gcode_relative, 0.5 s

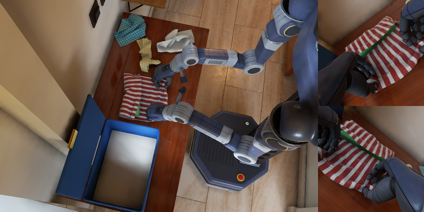R 499 -50 16, -3 15 -99, 98 21 0, 19, tips 15 29 124, 21 64 125, 4 63 125, -13 60 122, -28 64 109. L 487 92 16, -1 -14 -99, -100 7 0, 18, tips 16 -30 125, 21 -63 125, 4 -64 125, -12 -62 121, -27 -65 110. Base. Camera 402 538 1233, 7 -37 -93, -97 -23 2

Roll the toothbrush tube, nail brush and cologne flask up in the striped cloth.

T1 G91 G1 X6.8 Y2.0 Z0.3 A0.0 B0.0 C0.0 S3.4
T1 M100 (thumb) 0.2 6.9 0.1
T1 M100 (index) 0.0 -7.2 0.1
T1 M100 (middle) 0.1 -6.0 -0.4
T1 M100 (ring) -0.1 -8.4 -0.3
T1 M100 (little) -0.1 -7.9 0.0
T2 G91 G1 X7.0 Y-0.8 Z-0.9 A0.0 B0.0 C0.0 S2.3
T2 M100 (thumb) -0.5 -6.9 0.1
T2 M100 (index) 0.0 7.9 0.2
T2 M100 (middle) 0.1 6.1 0.2
T2 M100 (ring) 0.0 7.8 0.1
T2 M100 (little) -0.1 9.7 0.1
